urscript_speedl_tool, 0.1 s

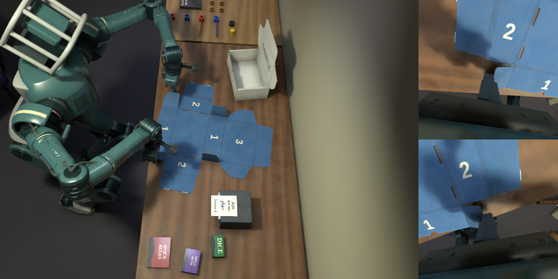R -131 1324 718, 0 100 -2, -17 -2 -99, 0. L -71 1323 1058, 0 100 0, -17 0 -99, 0. Base. Camera 1374, 5 85 52, 100 -6 0

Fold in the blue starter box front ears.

speedl(in_tool([-0.001, 0.066, 0.117, 0.00, 0.00, 0.00]), a=5) # right
rq_move(255) # right
speedl(in_tool([-0.001, -0.064, 0.108, 0.00, 0.00, 0.00]), a=5) # left
rq_move(255) # left
set_base([0.000, 0.000, 0.00])
